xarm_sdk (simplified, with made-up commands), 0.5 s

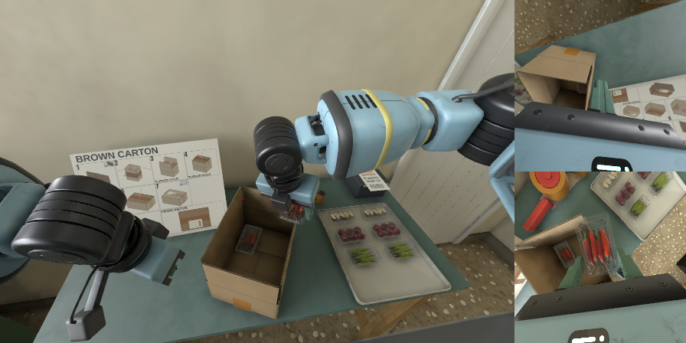R 411 -143 242, 15 -29 -95, -60 -79 15, 58. L 314 119 243, 21 -13 -97, 48 88 -1, 0. Base. Head -9 40. Camera 113 -13 620, 76 -11 -64, -15 -99 0
right.set_servo_cartesian([411.4, -143.3, 241.6, 171.0, -16.8, -34.4])
right.set_gripper_position(450)
left.set_servo_cartesian([313.6, 118.8, 243.3, -179.1, 14.3, 151.7])
left.set_gripper_position(0)
base.move(0.0, 0.0, 0.0)
head.move(-8.5, 40.2)

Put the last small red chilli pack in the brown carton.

right.set_servo_cartesian([431.2, -79.1, 240.3, 170.0, -15.9, -23.5])
right.set_gripper_position(426)
left.set_servo_cartesian([313.4, 118.9, 243.0, -179.1, 14.3, 151.7])
left.set_gripper_position(3)
